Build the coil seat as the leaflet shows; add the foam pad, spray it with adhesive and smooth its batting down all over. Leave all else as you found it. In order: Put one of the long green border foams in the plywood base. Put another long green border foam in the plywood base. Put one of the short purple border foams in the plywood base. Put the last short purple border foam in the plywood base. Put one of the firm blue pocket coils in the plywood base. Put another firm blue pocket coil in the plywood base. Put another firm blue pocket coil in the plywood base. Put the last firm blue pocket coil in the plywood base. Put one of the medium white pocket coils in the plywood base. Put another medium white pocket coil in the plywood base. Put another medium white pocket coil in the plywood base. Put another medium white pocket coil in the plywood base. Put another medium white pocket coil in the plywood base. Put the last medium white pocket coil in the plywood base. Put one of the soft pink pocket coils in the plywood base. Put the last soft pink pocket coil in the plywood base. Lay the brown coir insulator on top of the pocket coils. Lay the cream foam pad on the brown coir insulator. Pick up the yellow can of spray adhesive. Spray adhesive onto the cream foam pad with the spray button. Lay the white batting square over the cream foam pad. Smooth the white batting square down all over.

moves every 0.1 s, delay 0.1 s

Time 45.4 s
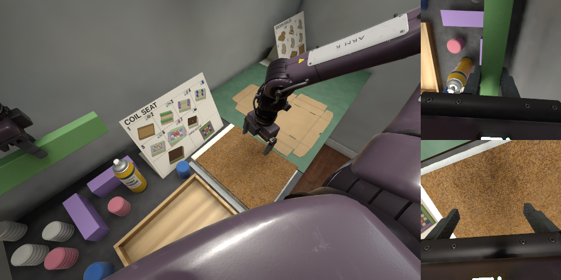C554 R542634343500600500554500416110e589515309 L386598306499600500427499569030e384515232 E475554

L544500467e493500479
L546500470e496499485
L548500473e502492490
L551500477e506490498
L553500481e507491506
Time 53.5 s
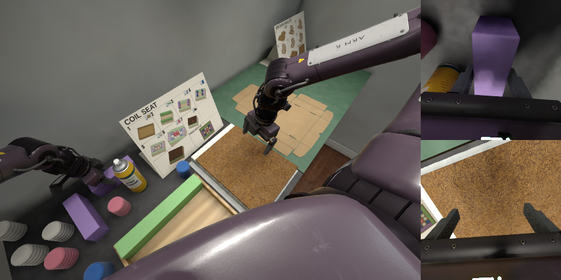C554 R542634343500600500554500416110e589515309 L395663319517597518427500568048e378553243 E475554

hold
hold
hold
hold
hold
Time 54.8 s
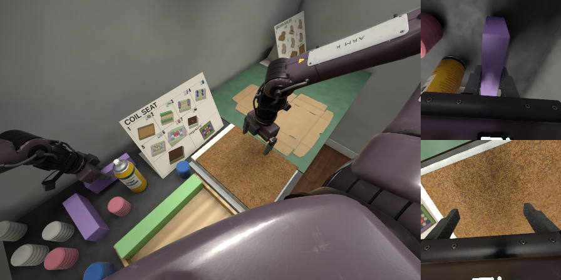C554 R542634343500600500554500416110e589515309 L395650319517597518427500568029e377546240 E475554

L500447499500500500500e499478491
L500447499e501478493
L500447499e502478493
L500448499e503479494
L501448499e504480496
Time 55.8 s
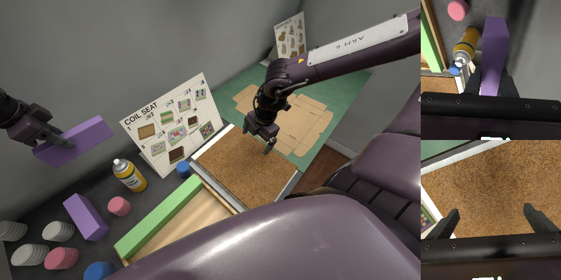C554 R542634343500600500554500416110e589515310 L401594317518597517433500574029e380523231 E475554

L540486490500518500500e510482505
L542495489500518499500e509488507
L541499489500518499500
L541499489500518500500
L541499489500518500500
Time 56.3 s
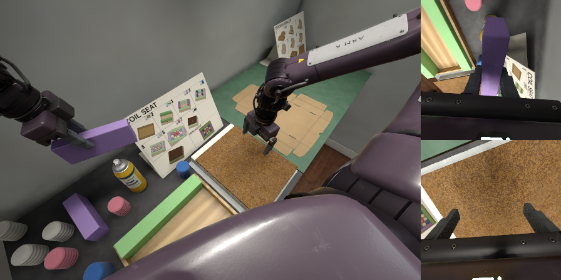C554 R542634343500600500554500416110e589515310 L424591312523597509463500593028e384517234 E475554

L541499489500518499500
L540500489500518499500
L540500488500518500500e512492516
L541499488500518500500e514491517
L541499489500517500500e515493518
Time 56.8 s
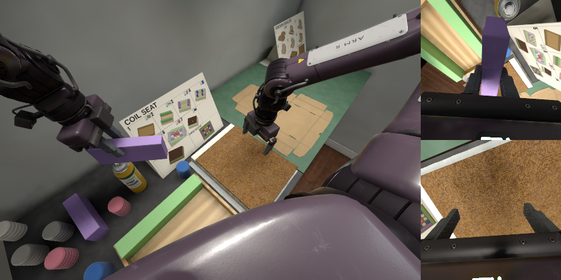C554 R542634343500600500554500416110e589515310 L447591306524597501497500600028e389513241 E475554

L540499489500517499500e515497520
L539499489500518499500e515499521
L539499489500518499500
L539499488500518500500
L540499488501518500500
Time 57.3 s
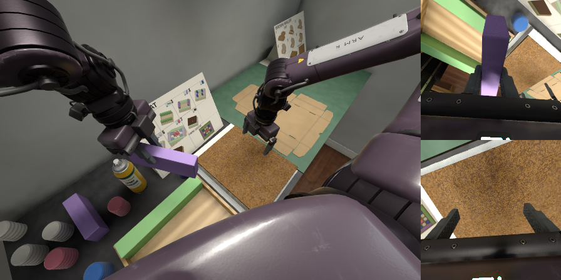C554 R542634343500600500554500416110e588515309 L469590301523597492531500595028e399511252 E475554

L540500489501518499500
L539501489500518499500
L539503489500517500500
L537514490500516500500
L533527490500515500500
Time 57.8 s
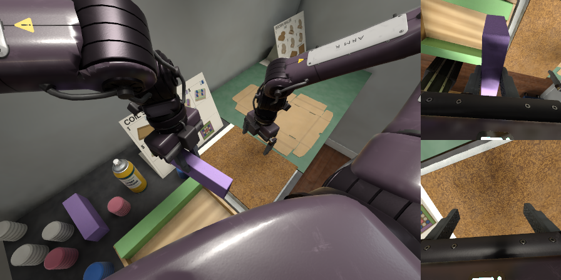C554 R542634343500600500554500416110e588515310 L491594296519597485561500579028e415510264 E475554

L522538493500510499500e522513521
L511547496501505499500
L503550497501502499500
L499551498
L498550499
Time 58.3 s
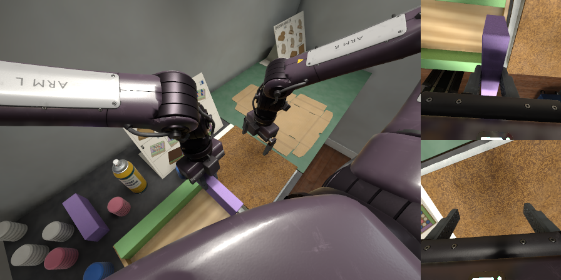C554 R542634343500600500554500416110e588515310 L498620294518597482570500572028e422521275 E475554

L500547499e510524513
L500538498
L499528498
L499514499
hold
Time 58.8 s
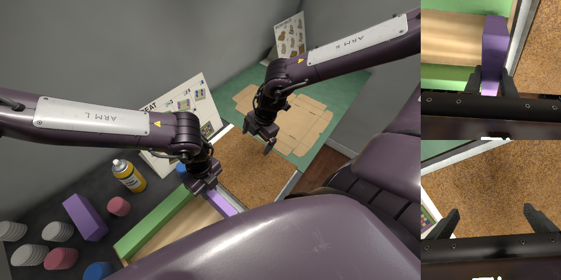C554 R542634343500600500554500416110e588515309 L498638294518597483569500572028e425531280 E475554

hold
hold
hold
hold
L501499497503500504500
L502501495506500507500
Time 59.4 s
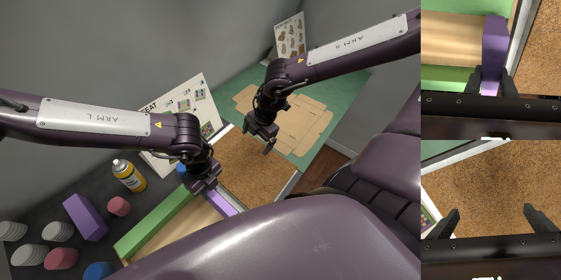C554 R542634343500600500554500416110e588515309 L498638294516597485569500572028e427530280 E475554

L502506495506500506500
L502511496503500503500
L502511495
L503507495499500498500
L500508498496500495500
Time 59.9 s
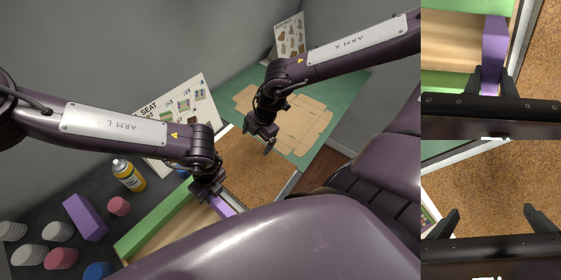C554 R542634343500600500554500416110e588515309 L500643292511599489569500572028e431532282 E475554

L497512501494500493500
L497520501495500495500
L499527501
L500528500
L501524500
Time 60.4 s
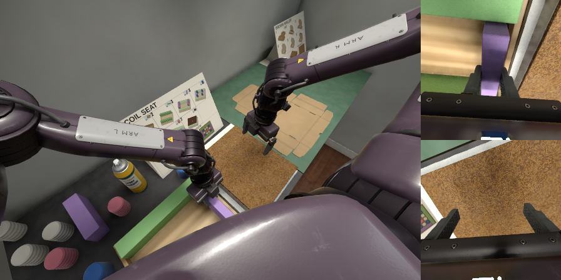C554 R542634343500600500554500416110e588515309 L499655293518597482569500572028e430542283 E475554

L502517501e502517503
L503511502500500499528e500516502
L501506502e501509501
Le501503501
hold
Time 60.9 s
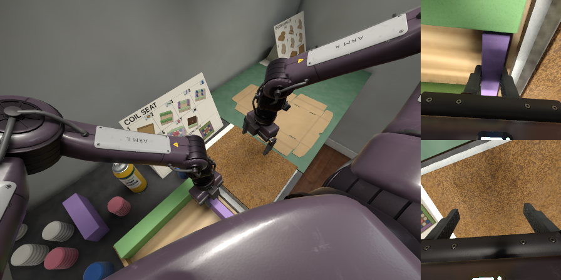C554 R542634343500600500554500416110e588515310 L500660294519596482570500572029e431548284 E475554

hold
hold
hold
hold
hold
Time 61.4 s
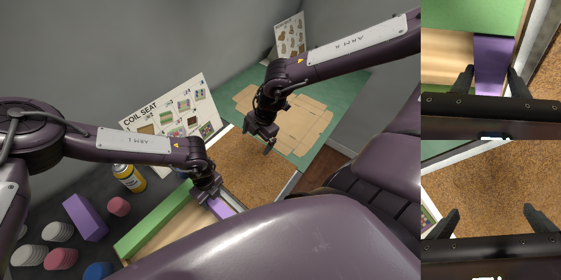C554 R542634343500600500554500416110e588515309 L500661294519597482569500572056e431549284 E475554

hold
hold
L499486499
L496471498500500501511
L486464497501500501500
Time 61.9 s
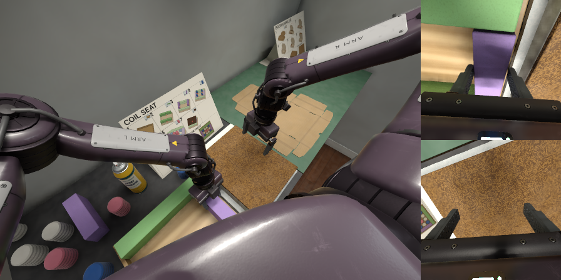C554 R542634343500600499554500416110e588515309 L500655294518597482569500572056e429544283 E475554

L475464496501500501500
L462473496501499501500
L453485496502499502500
L450495496502499503500e469485482
L450499495502499503500e471487481
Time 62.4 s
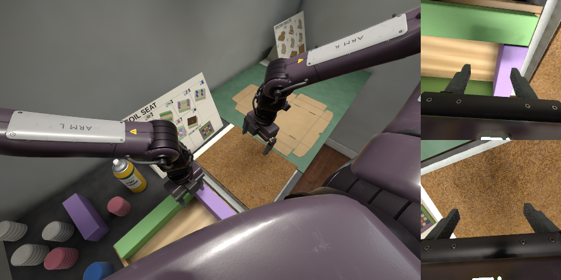C554 R542634343500600500554500416110e588515310 L479643293515598486568500573067e412533275 E475554

L450500495502500502500e471490479
L449500495502500502500e472491477
L449500495502499503500e473492476
L449500495502499503500e471498474
L449500496502499502500e466511470
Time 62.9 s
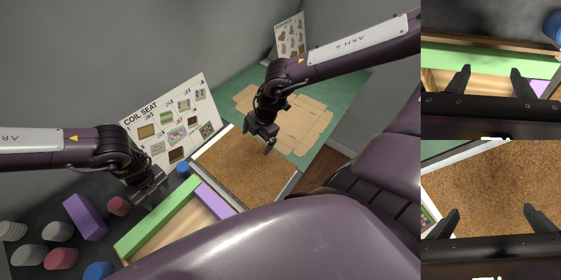C554 R542634343500600500554500416110e588515309 L450643291511599490567500574067e395529261 E475554

L449500495502499502500e468514468
L448500495502499503500e471515467
L449500495502500503500e474516466
L450500495502500503500e479513467
L449500496502499503500e482512467
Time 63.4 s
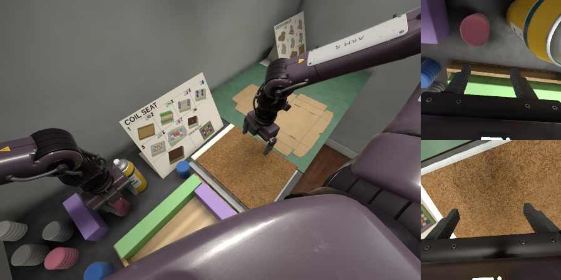C554 R542634343500600500554500416110e589515310 L422643289507600494567500575067e379536241 E475554

L449500496502499503500e486512470
L449500495502499503500e490506473
L450500495502499503500e492506475
L450500496502499502500e493511477
L452504496502499502500
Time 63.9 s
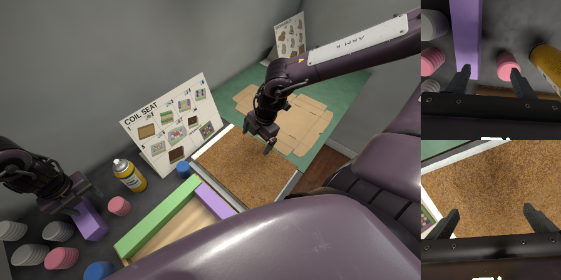C554 R542634343500600500554500416110e589515310 L393643287503600498565500576067e373542224 E475554

L458509496502499503500
L474515497
L489518498501500501500e499513501
L497512499
hold
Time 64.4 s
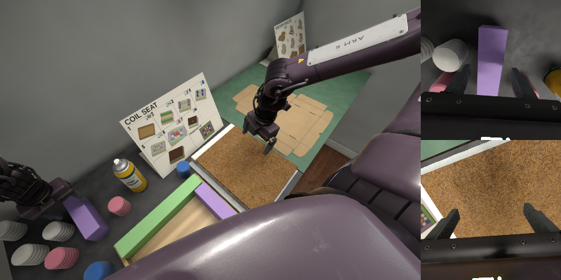C554 R542634343500600500554500416110e589515310 L381651286500600500565500576067e372547220 E475554

L501499500
hold
hold
hold
L501513499
L501526499
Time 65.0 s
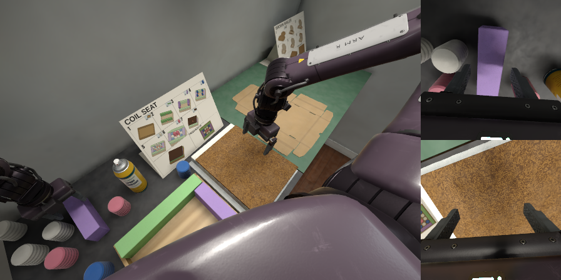C554 R542634343500600500554500416110e589515310 L381651286500600500565500576067e372548221 E475554

L501528498
L500523499
L501513499
hold
hold
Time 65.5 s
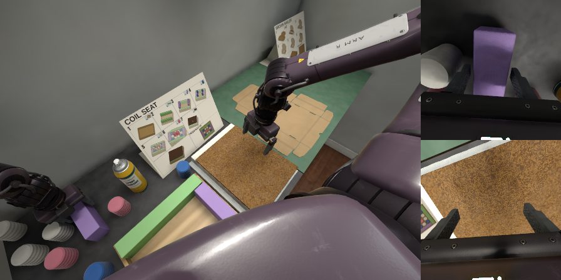C554 R542634343500600500554500416110e589515309 L381663286500600500565500576067e372552224 E475554

L500499499500500500460
L500499499500500500460
L500499499500500500460
hold
L501499499500500500464
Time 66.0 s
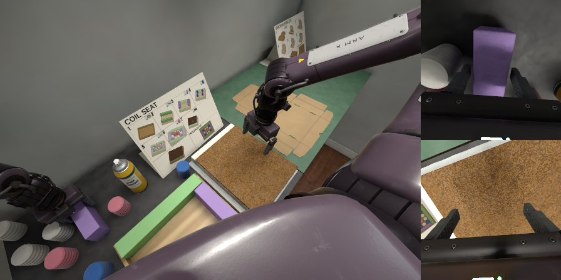C554 R542634343500600500554500416110e589515310 L381663286500600500565500576055e372552225 E475554

hold
hold
L500500499
hold
hold
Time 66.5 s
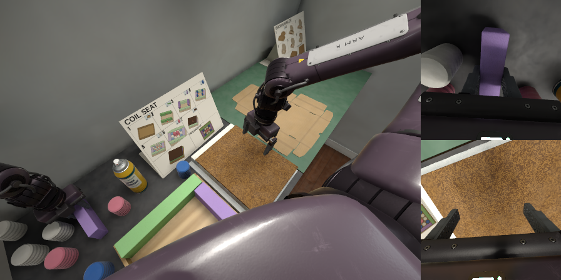C554 R542634343500600500554500416110e589515310 L381663286500600500565500576031e372552225 E475554

hold
hold
L500500499500500500494
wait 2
L500483499
L500464499500500500506
L501452499
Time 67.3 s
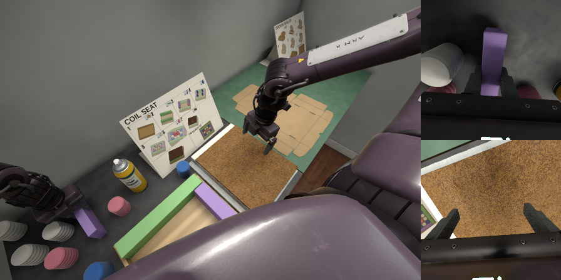C554 R542634343500600500554500416110e589515309 L381658286500600500565500576028e372549221 E475554

R501499498 L501450498
L500457499
L500469500
L500484500
hold
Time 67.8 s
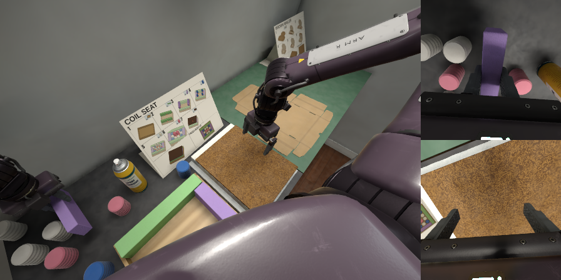C554 R542634343500600500554500416110e589515310 L381636286500600500565500576028e371543217 E475554

hold
hold
L501499498
hold
B497498503
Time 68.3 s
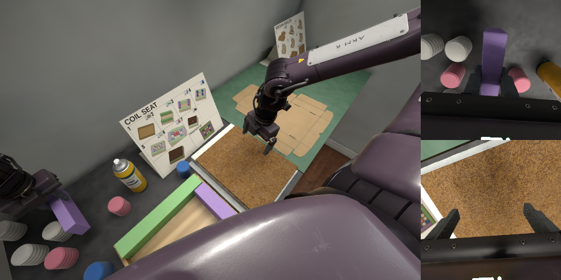C554 R542634343500600500554500416110e589515310 L381636286500600500565500576028e372543216 E475554

B490493509
B481485519
B472476529
B464469537
B459465542
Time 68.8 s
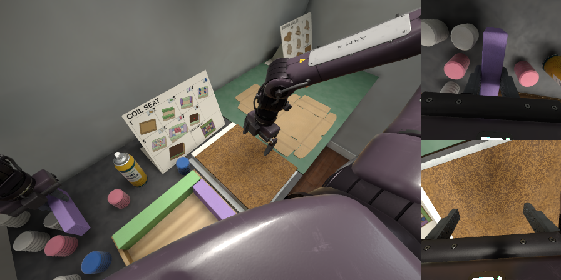C554 R543634342500600500554500416110e593515308 L382636285501600500565500576028e376543212 E475554

B455462546
B454460549
B454460549
B457462546
B461467540
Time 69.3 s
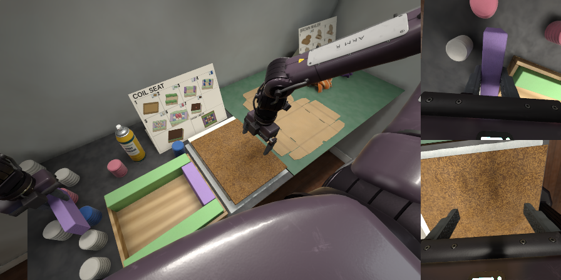C554 R542634343500600500554500416110e590515310 L381636286500600500565500576028e374543213 E475554

B467472534
B475479526
B484487517
B494495507
hold
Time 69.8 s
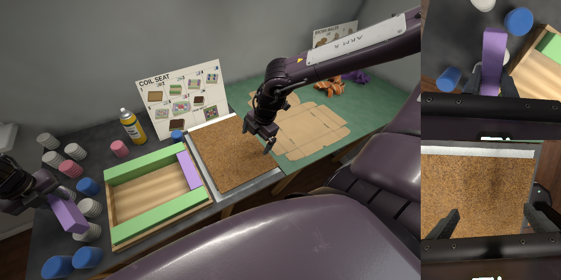C554 R541634344499600500554500416110e587515311 L380635287500600500565500576028e370544218 E475554

hold
hold
hold
hold
hold
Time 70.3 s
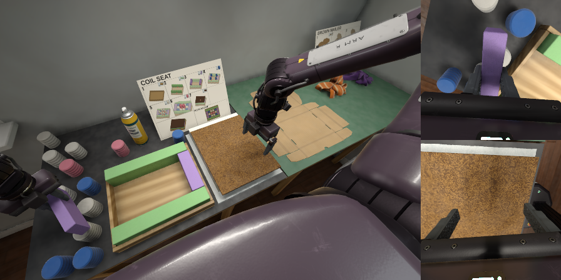C554 R542634343500600500554500416110e589515309 L381636286500600500565500576028e372543216 E475554

hold
hold
hold
L513500506500505500500
L528501512500511500500
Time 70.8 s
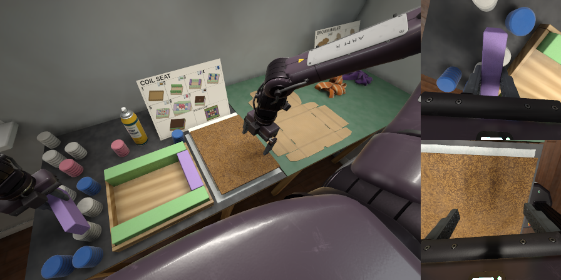C554 R542634343500600500554500416110e589515310 L381636286500600500565500576028e372543218 E475554

L537502517500515500500
L541503521501517500500
L541503522501517500500
L538503519500515500500e511495535
L531502515500512500500
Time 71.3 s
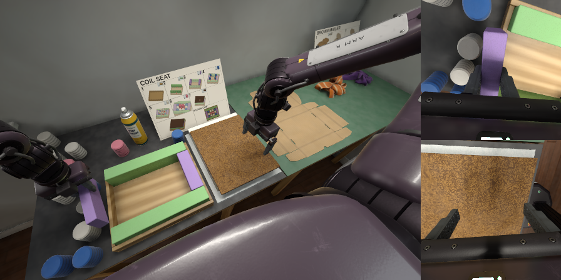C554 R542634343500600500554500416110e589515309 L402638297500600500585500553028e376542235 E475554

L523501510500509500500
L512500504500505499500
L503499500501502499500
hold
hold
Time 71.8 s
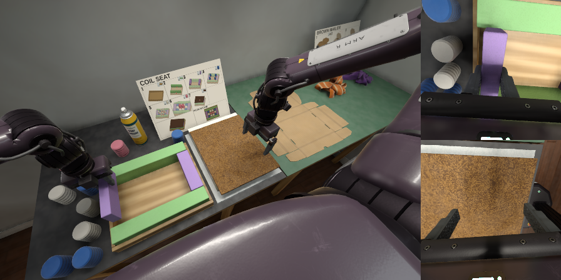C554 R542634343500600500554500416110e589515309 L410638301500600500590500543028e377542240 E475554

hold
hold
L500499498504500503500
L500499496508500505500
L501504495507500503500
